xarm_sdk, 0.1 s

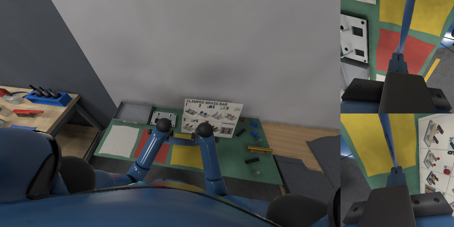R 414 -115 1023, 18 0 -98, 98 1 18, 2. L 411 82 1022, 17 0 -98, -98 -2 -17, 2. Base. Head 9 54. Camera 101 11 1731, 58 9 -81, 15 -99 0
right.set_servo_cartesian([414.1, -115.1, 1022.9, 169.9, 0.0, 90.7])
right.set_gripper_position(19)
left.set_servo_cartesian([410.7, 82.3, 1021.9, -170.0, -0.2, -88.9])
left.set_gripper_position(20)
base.move(0.0, 0.0, 0.0)
head.move(8.6, 54.4)

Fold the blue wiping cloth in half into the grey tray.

right.set_servo_cartesian([414.6, -115.4, 1022.6, 169.8, 0.0, 90.7])
right.set_gripper_position(0)
left.set_servo_cartesian([411.4, 82.2, 1021.7, -170.0, -0.1, -88.9])
left.set_gripper_position(0)
base.move(-0.3, 56.2, 0.1)
